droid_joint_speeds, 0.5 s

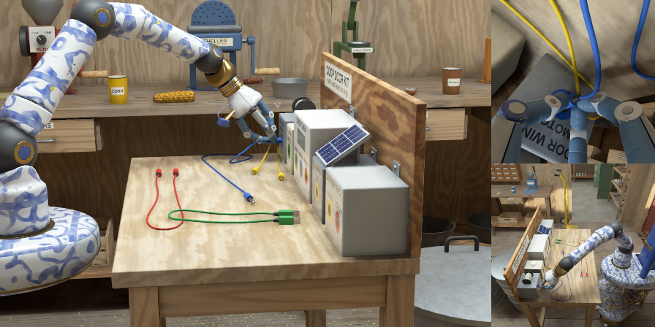R joints -41 36 -11 80 -25 36 -46, 656 286 60, 61 -3 -80, -9 99 -10, 7, tips 0 -13 146, 10 8 145, -1 8 142. Torso joints 406. Base. Camera 305 -1695 474, 14 96 -23, 99 -15 -1

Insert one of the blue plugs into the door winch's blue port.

[0.00, -0.01, 0.00, 0.01, 0.00, 0.00, 0.00, 1.00, 0.000, -0.028, 0.016, 0.033, 0.019, 0.024, -0.031, 0.019, 0.021, 0.000, 0.000, 0.000, 0.000]
